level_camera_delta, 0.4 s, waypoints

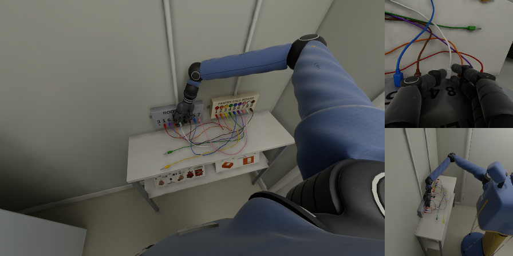R -78 677 652, -29 96 -6, -91 -29 -31, 7, tips 0 -16 176, 15 14 178, -15 13 178. Base. Head -22 48. Camera 803, 0 75 67, 100 0 0

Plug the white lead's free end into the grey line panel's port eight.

R499499502501500500508t500495500i500504499m500505499 B500500500
